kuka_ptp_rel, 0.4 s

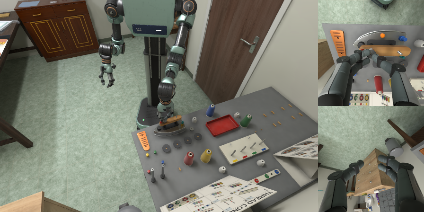R joints -15 8 138 0 -100 -64, 390 -278 188, 39 -11 -91, 36 93 5, 32, tips 0 -25 145, 12 24 147, -12 24 147. L joints 39 -10 64 -8 -103 -59, 606 156 154, 0 0 -100, -45 89 0, 3, tips 0 11 146, 12 -10 146, -12 -9 147. Torso joints 824. Base. Camera 1185 195 942, -64 -8 -76, -12 99 0

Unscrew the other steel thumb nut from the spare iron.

R: GRIP(32.3)
L: PTP_REL {A1 -0.05, A2 0.02, A3 0.14, A4 0.07, A5 0.00, A6 -48.81}
L: GRIP(3.8)
